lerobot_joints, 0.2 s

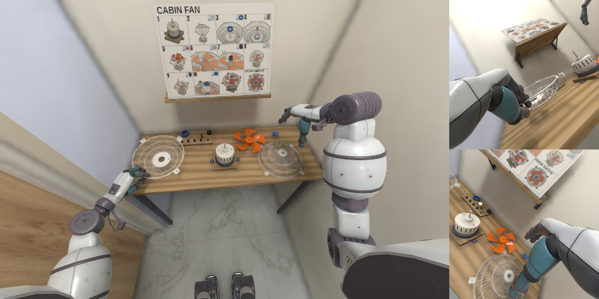R joints 26 24 13 129 36 -99 -7, 579 -337 277, 12 -2 -99, 95 28 11, 119, tips 21 -14 152, 30 130 154, 6 130 155. L joints -9 14 22 115 92 -38 -70, 523 344 94, 68 -28 -68, -62 27 -73, 0, tips 21 -46 153, 34 -62 155, 9 -66 154. Torso joints 540. Base. Head -5 51. Camera 141 -6 732, 62 -6 -78, -9 -100 0
{"right_j1.pos": 25.6, "right_j2.pos": 24.2, "right_j3.pos": 12.6, "right_j4.pos": 128.8, "right_j5.pos": 36.4, "right_j6.pos": -98.9, "right_j7.pos": -6.7, "right_grip.pos": 100, "right_thumb_x.pos": 21.3, "right_thumb_y.pos": -13.6, "right_thumb_z.pos": 151.9, "right_index_x.pos": 29.9, "right_index_y.pos": 129.6, "right_index_z.pos": 153.6, "right_middle_x.pos": 5.8, "right_middle_y.pos": 130.3, "right_middle_z.pos": 154.5, "left_j1.pos": -9.4, "left_j2.pos": 14.4, "left_j3.pos": 22.0, "left_j4.pos": 115.0, "left_j5.pos": 91.7, "left_j6.pos": -38.1, "left_j7.pos": -70.3, "left_grip.pos": 0, "left_thumb_x.pos": 21.0, "left_thumb_y.pos": -45.6, "left_thumb_z.pos": 152.9, "left_index_x.pos": 34.2, "left_index_y.pos": -62.3, "left_index_z.pos": 154.5, "left_middle_x.pos": 8.9, "left_middle_y.pos": -66.1, "left_middle_z.pos": 154.4, "t1.pos": 540.0, "forward.pos": 0.0, "left.pos": 0.0, "turn_left.pos": 0.0, "pan.pos": -5.2, "tilt.pos": 51.2}

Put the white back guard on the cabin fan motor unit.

{"right_j1.pos": 25.6, "right_j2.pos": 24.1, "right_j3.pos": 12.6, "right_j4.pos": 128.8, "right_j5.pos": 36.5, "right_j6.pos": -98.9, "right_j7.pos": -6.7, "right_grip.pos": 100, "right_thumb_x.pos": 21.2, "right_thumb_y.pos": -13.5, "right_thumb_z.pos": 151.9, "right_index_x.pos": 30.0, "right_index_y.pos": 129.5, "right_index_z.pos": 153.6, "right_middle_x.pos": 5.7, "right_middle_y.pos": 130.2, "right_middle_z.pos": 154.5, "left_j1.pos": -9.9, "left_j2.pos": 14.5, "left_j3.pos": 18.2, "left_j4.pos": 120.9, "left_j5.pos": 81.5, "left_j6.pos": -35.2, "left_j7.pos": -59.8, "left_grip.pos": 0, "left_thumb_x.pos": 24.8, "left_thumb_y.pos": -68.5, "left_thumb_z.pos": 144.1, "left_index_x.pos": 30.3, "left_index_y.pos": -51.6, "left_index_z.pos": 149.9, "left_middle_x.pos": 7.8, "left_middle_y.pos": -56.5, "left_middle_z.pos": 149.0, "t1.pos": 540.1, "forward.pos": 0.0, "left.pos": 0.0, "turn_left.pos": 0.0, "pan.pos": -5.1, "tilt.pos": 51.2}
